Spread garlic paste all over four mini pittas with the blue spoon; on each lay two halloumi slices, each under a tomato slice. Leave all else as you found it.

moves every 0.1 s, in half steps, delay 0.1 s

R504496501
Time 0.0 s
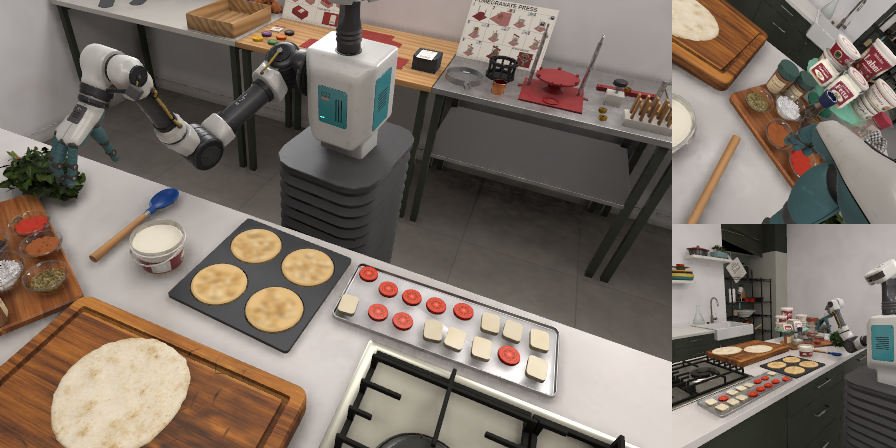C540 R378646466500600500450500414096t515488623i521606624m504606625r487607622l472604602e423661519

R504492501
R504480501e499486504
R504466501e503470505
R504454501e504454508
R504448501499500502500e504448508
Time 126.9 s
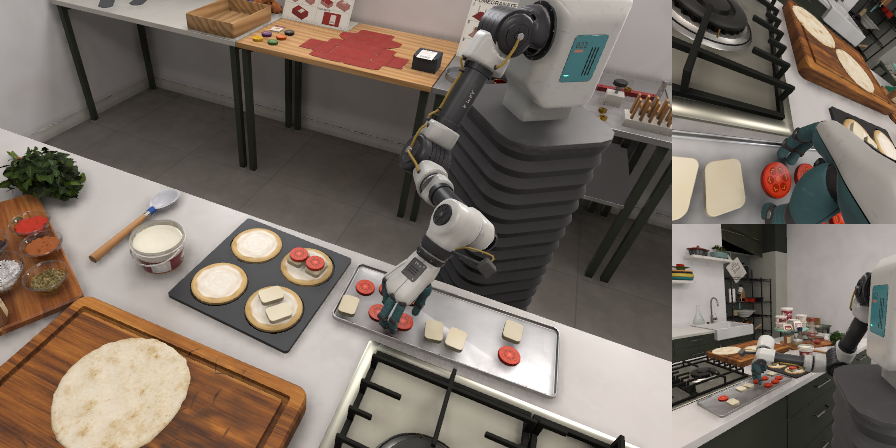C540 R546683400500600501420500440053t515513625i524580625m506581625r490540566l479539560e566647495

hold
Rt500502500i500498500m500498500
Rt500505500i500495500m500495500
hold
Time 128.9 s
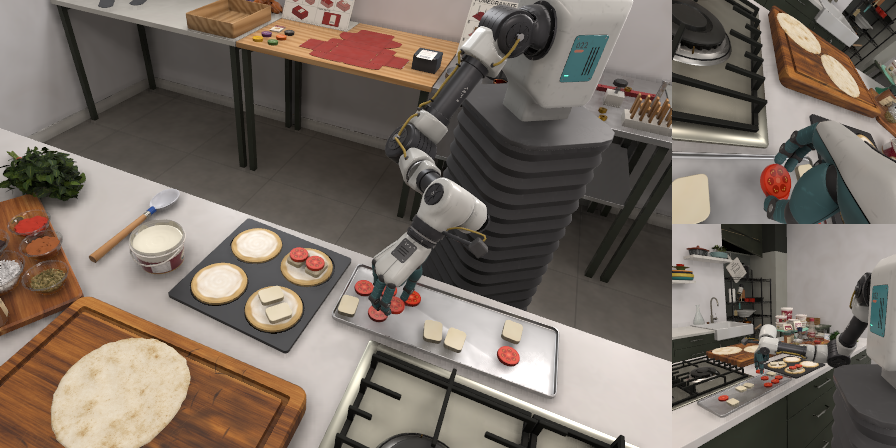C540 R538672402500600500418500442036t515520624i524570625m506570625r490541561l478540555e554640496

R388496522500510500500
R386496523500512500500
R388494522500510500500
R386494523499510502500
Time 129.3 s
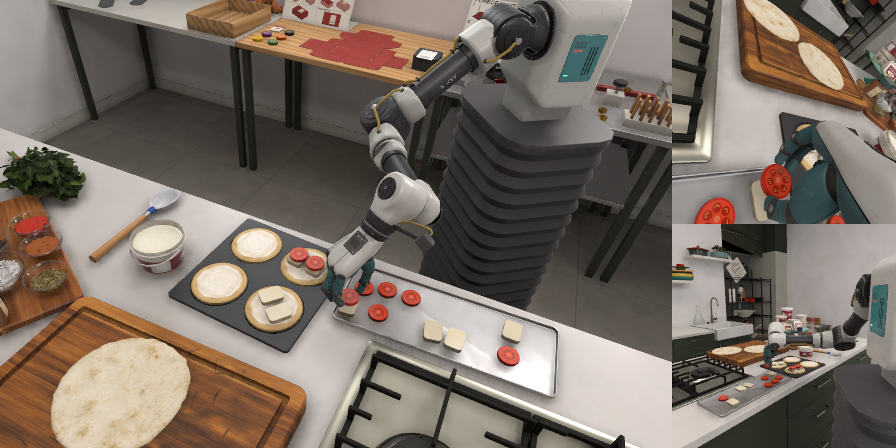C540 R515672406500600500415501448035t515520624i524570625m506570625r490541561l478541555e538625501

R388496522499510502500
R388496522500510500500
R400502521500508500500
R420510517501508502500
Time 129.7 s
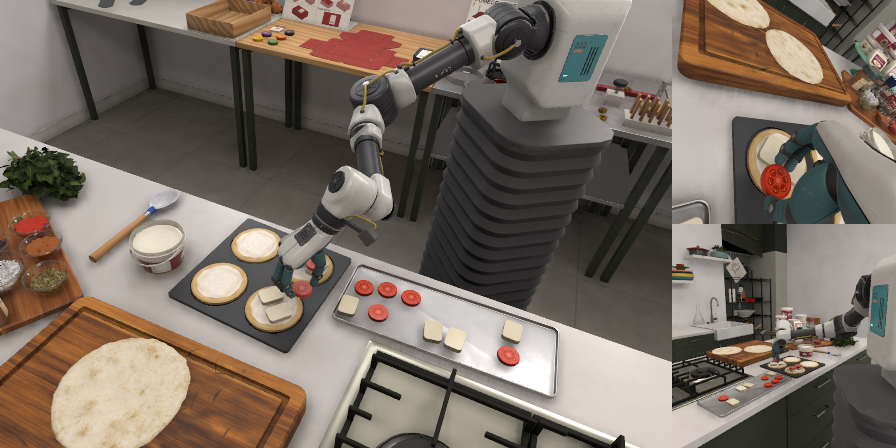C540 R494672409500600500412500453035t515520624i524570625m506570625r490541561l478541555e532615501

R448524513
R477532507
R495526504
R502510501
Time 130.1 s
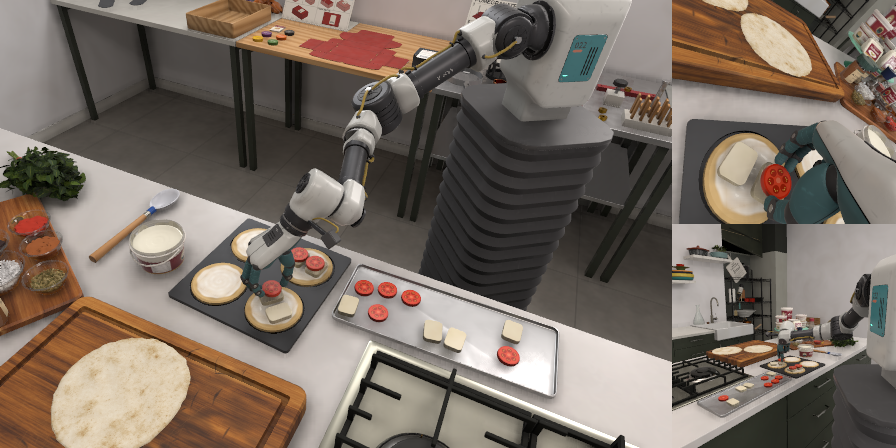C540 R479677412500600501410500457035t515520624i524570625m506570625r490541561l478541555e535618497

hold
R505496503
hold
hold
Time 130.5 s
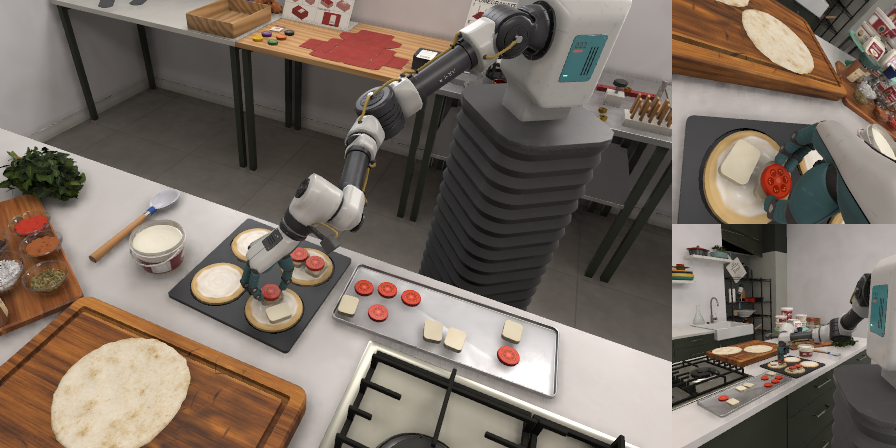C540 R478678412500600501410500457035t515520624i524570625m506570625r490541561l478541555e536620497

hold
hold
R504496501
hold
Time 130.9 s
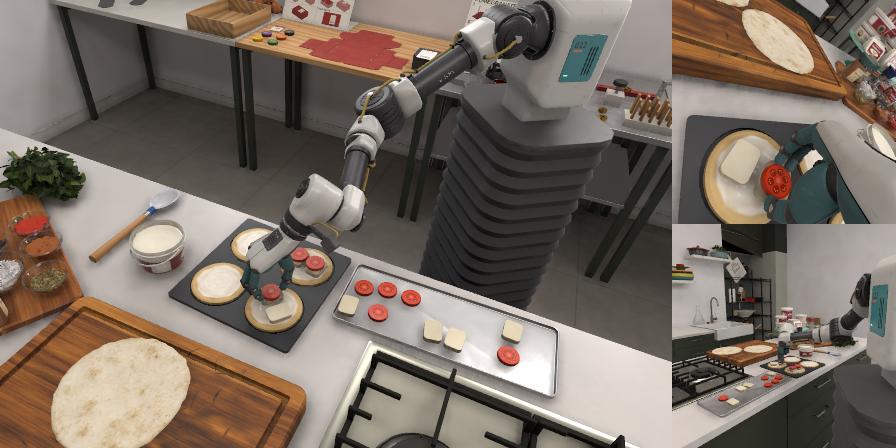C540 R479679412500600501410500457035t515520624i524570625m506570625r490541561l478541555e536619497

hold
hold
R503494503t500503500i500498500m500498499
Rt500501500i500499500m500499500
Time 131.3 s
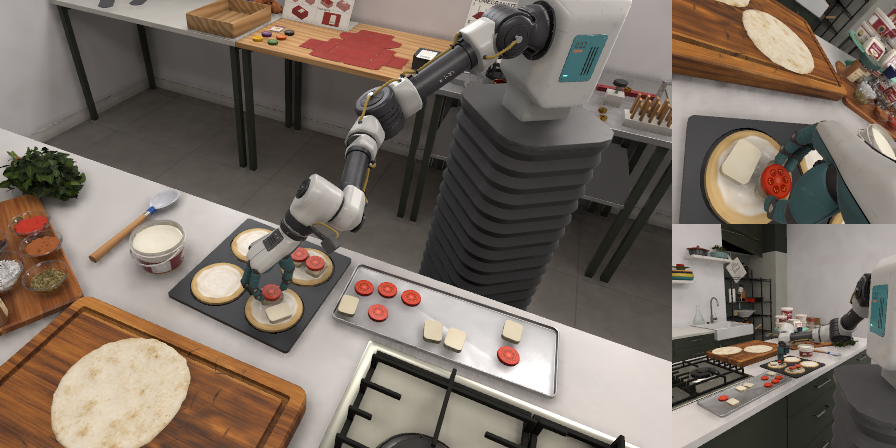C540 R479679412500600501410500457035t515520624i524570625m506570625r490541561l478541555e536620497

R502492501t500498500i500502500m500502500
R504490501t500497500i500504500m500504500
R508478500500502500500t500494500i500508500m500509500r500500501
R516466499i500507500m500508500r500500502l500500502
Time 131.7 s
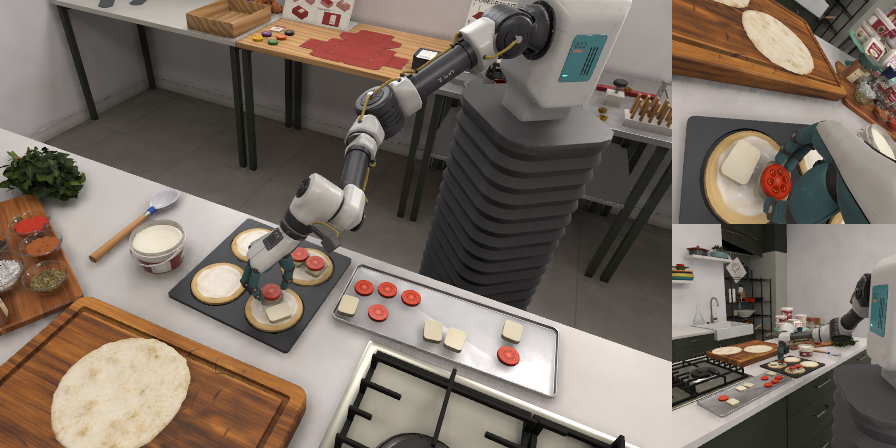C540 R479678412500600501410500457039t515518624i524572625m506572625r490541561l478541555e536619497

R538462493498506501500t500497500r500499503
R563472486500508500500i500502500r500499503
R588484479500512500500r500499503l500500501
R605492474500514500500r500500502l500500501
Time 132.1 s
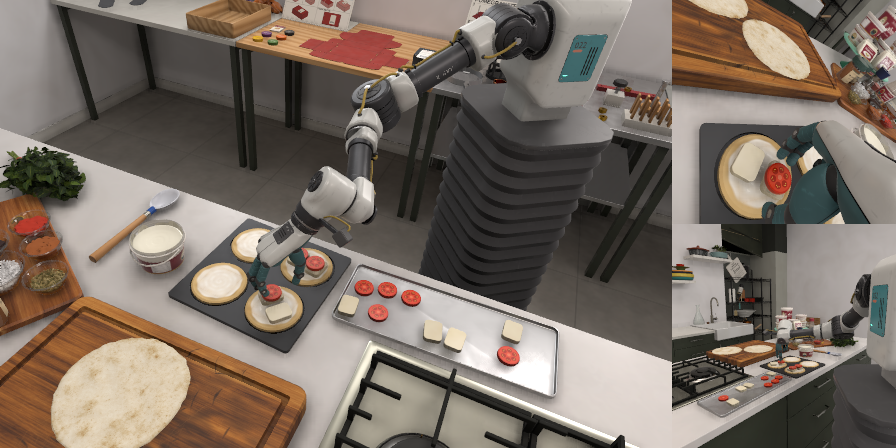C540 R484673411500600500409499459051t515514624i524579625m506579625r490540563l478540557e534617499

R614496471500516500500r500500502
R614498471499516498500
R614498469499516498500l501499501
R613498472502516499500
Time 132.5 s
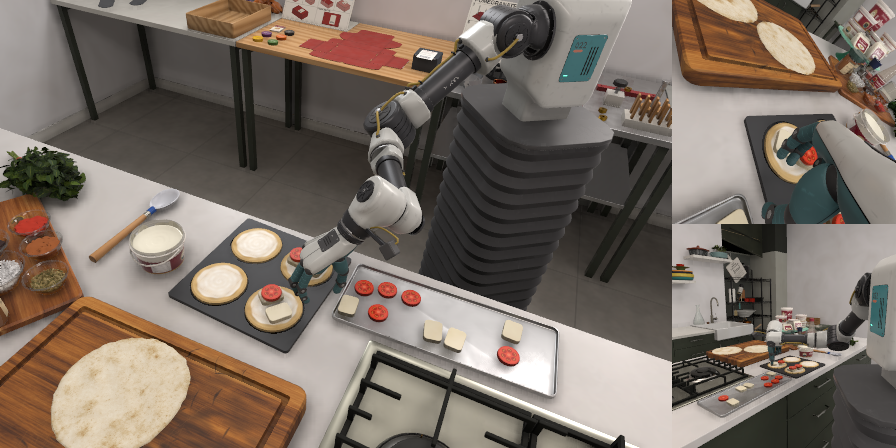C540 R507672405500600500405500470051t515513624i524579625m506580625r490540566l478540558e544629494

R613498472502516499500
R614498471500516500500l500499501
R611498472500516500500
R611498472500516500500
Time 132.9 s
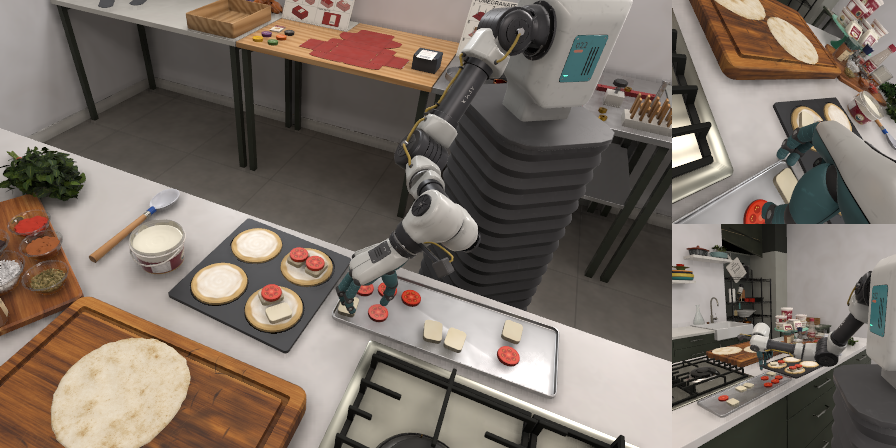C540 R530672399500600500402500481051t515513624i524579625m506580625r490540566l479539559e563640483

R611496472500516500500
R613496472500514500500
R611498472500514500500
R611498472500516500500
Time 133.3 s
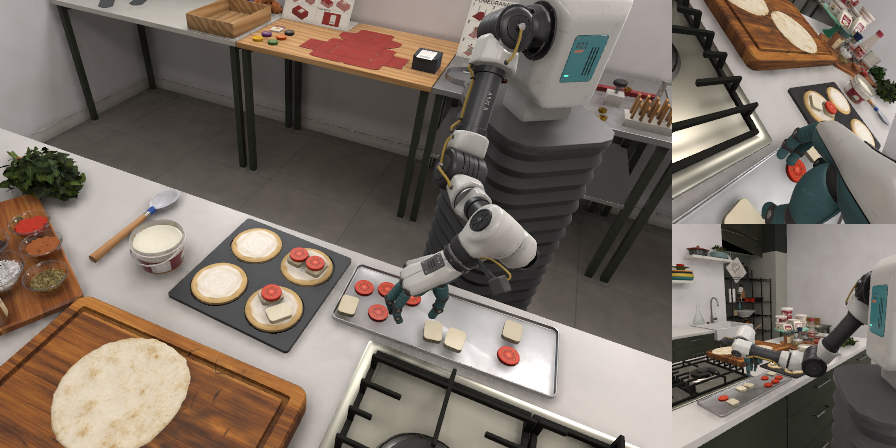C540 R552672393500600500400500492051t515513624i524579625m506580625r490540566l478539560e584643473

R611496472500516500500
R613496474500516500500
R611498474500516500500
R607498475500516500500
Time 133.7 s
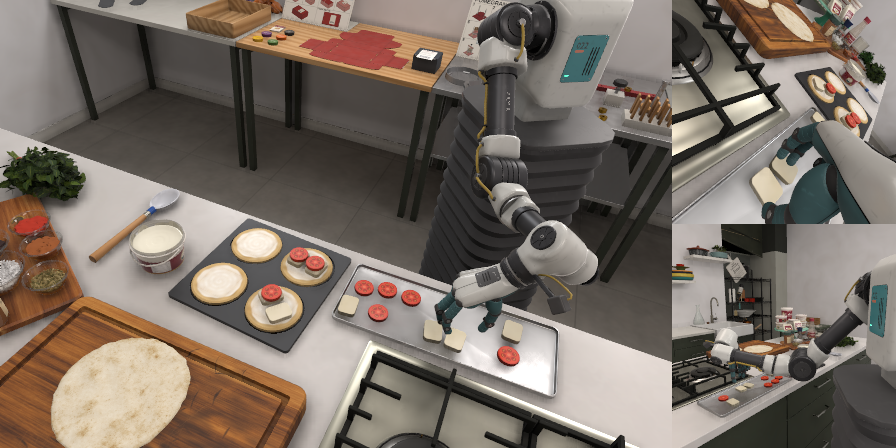C540 R575672387500600500400500504051t515513624i524579625m506580625r490540566l478539560e604639465

R591506478500512500500
R568518484500510500500
R541530492
R520534496499502498500
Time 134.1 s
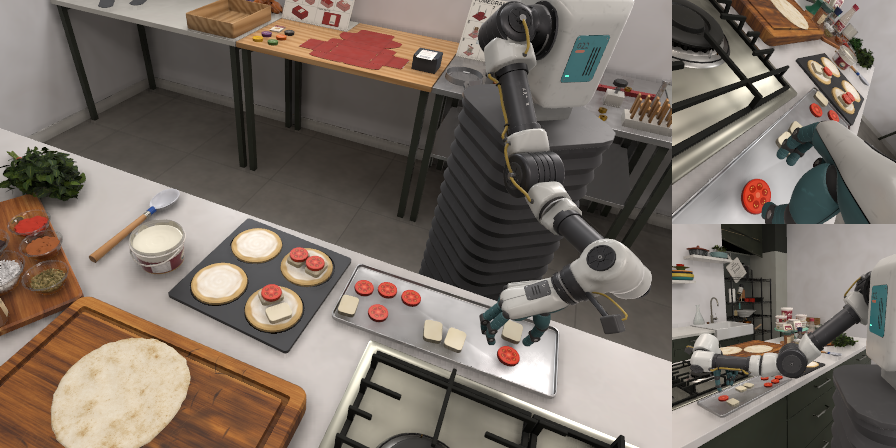C540 R594674382499600500401499513051t515513624i524579625m506580625r490540566l478539560e617631459

R507524502
hold
hold
R501496502
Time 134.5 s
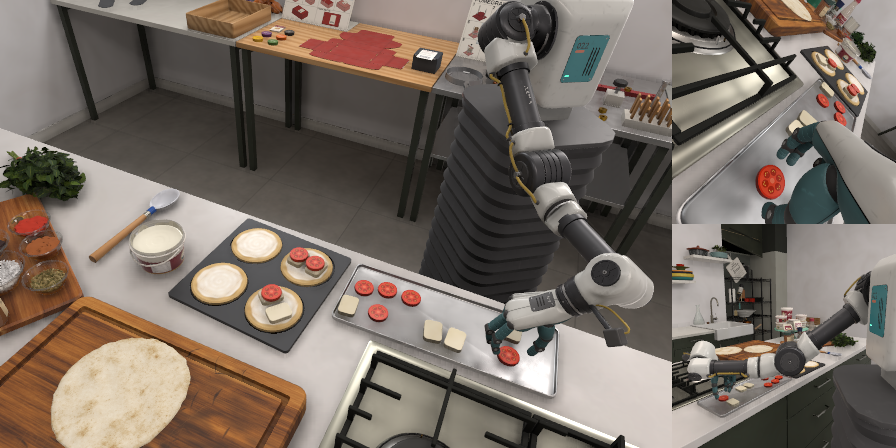C540 R596679382500600500401500514051t515513624i524579625m506580625r490540566l478539560e618630459

hold
hold
R501514504
R501528504
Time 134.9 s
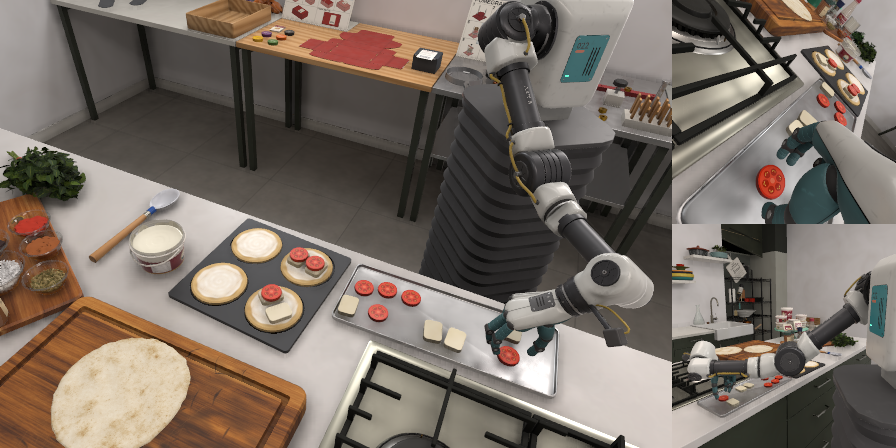C540 R596679381500600500401500514051t515513624i524579625m506580625r490540566l478539560e618630459

R501526504
hold
hold
hold
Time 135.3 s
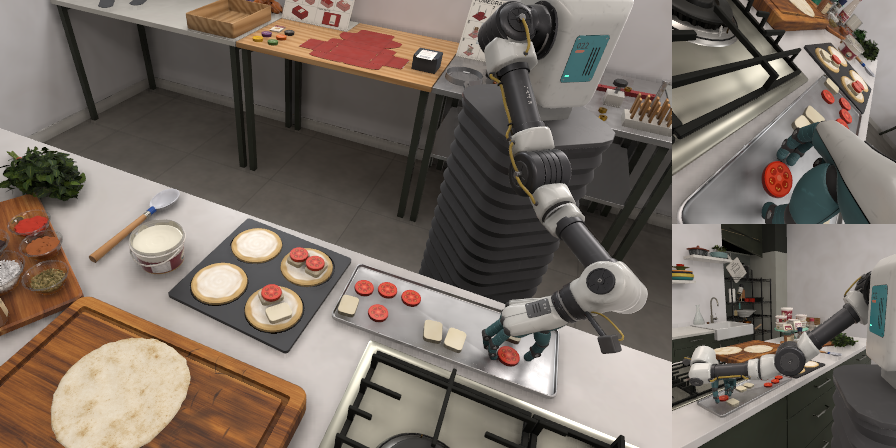C540 R596684382500600500401500514051t515513624i524579625m506580625r490540566l478539560e618630459

hold
Rt500505500i500495500m500495500
hold
Rt500505500i500495500m500495500
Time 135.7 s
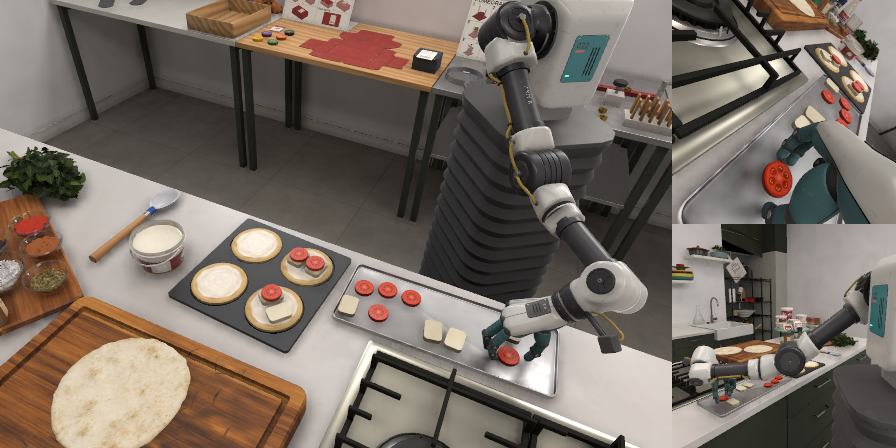C540 R596684382500600500401500514050t515514624i524578625m506579625r490540566l478539560e618630459

Rt500505500i500495500m500495500
Ri500495500m500495500
Rt500504500i500495500m500495500
R501498504t500500499i500498500m500498500
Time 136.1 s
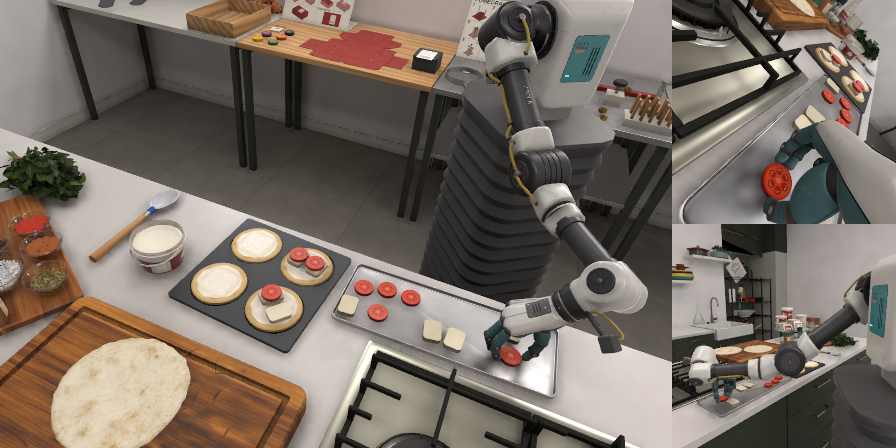C540 R596684382500600500401500514039t515518625i524572625m506572625r490540566l478539560e618630459

Rt500505499r500501499l501500499
R503494503r500500497l501501498
R503476503t501507500l501500497
R501454502t501505500i500498500m500498500r500500497
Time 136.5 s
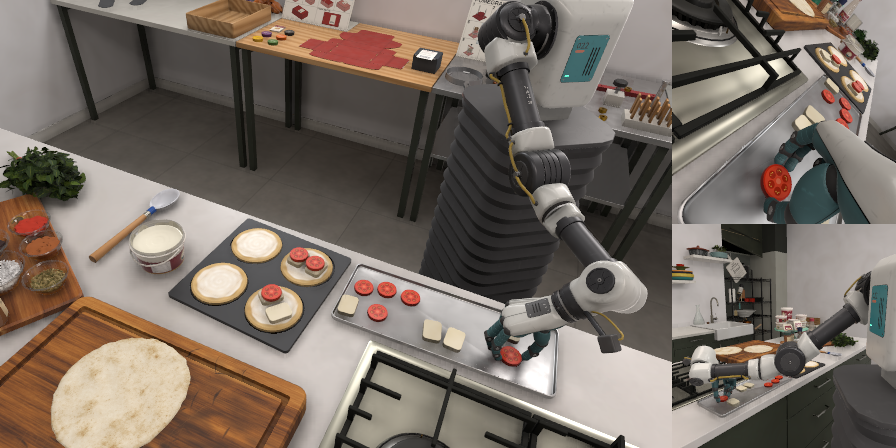C540 R596684382500600500401500514037t515519624i524571625m506571625r490540565l479539559e618630459

R501436502m500497499r500501497l500500498
R499428502
R489430505
R473440508500496500500
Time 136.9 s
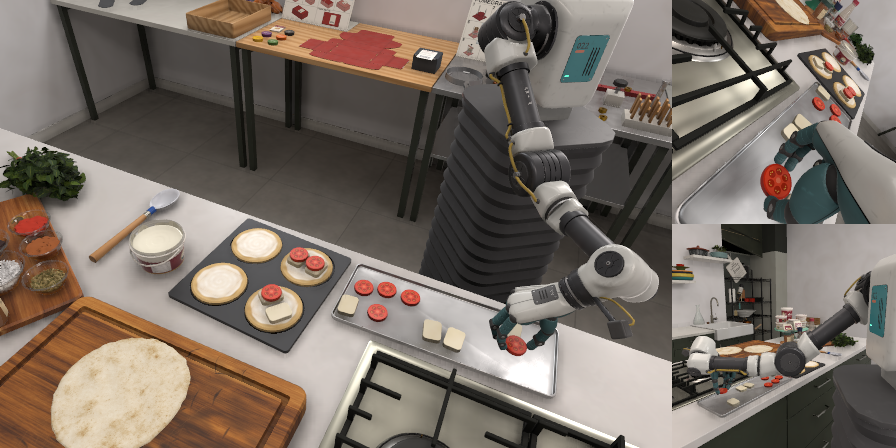C540 R596675382500600500401500514036t515520624i524571626m506571626r490540562l479539556e618630459

R443460512500490500500
R416480518500486500500
R394494522500484500500
R388496522501484502500
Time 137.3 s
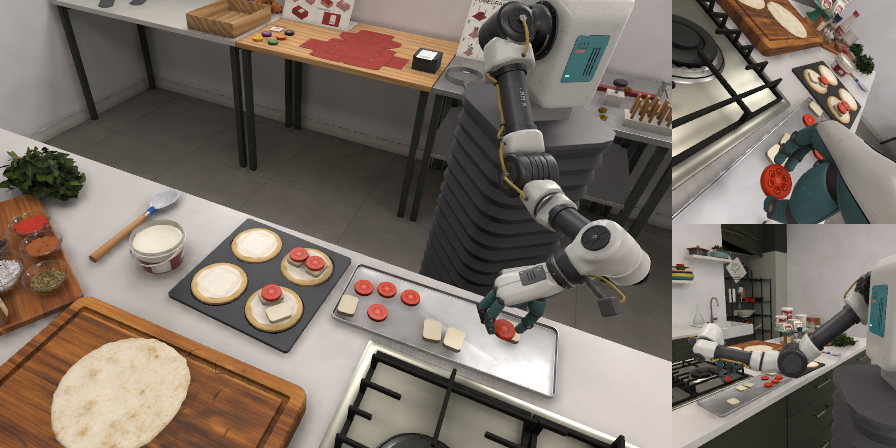C540 R585665384500600500400500508036t515520625i524571626m506571625r490541561l479539556e611634460

R384496523501484502500
R386496523500484500500
R388496524500482500500
R386496524498482501500
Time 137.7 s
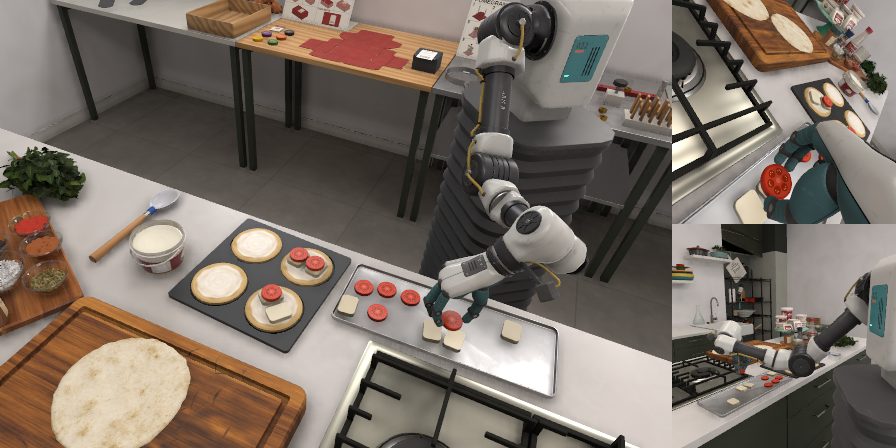C540 R564665387500600501400500498036t515520625i524571626m506571625r490541561l479539556e593639466

R386496524498482501500
R384496523500482500500
R386496523501484502500
R386494523501484502500
